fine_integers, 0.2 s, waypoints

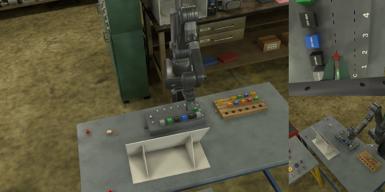R 545 9 92, 0 0 -100, -97 -24 0, 8. Base. Camera 1976 -103 1406, -76 -8 -64, -2 100 -9
54497,856,9214,24719,-19359,-63,784,0,0,0

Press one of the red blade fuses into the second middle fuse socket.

54506,820,8449,24728,-19357,-1,0,-15,-13,-1
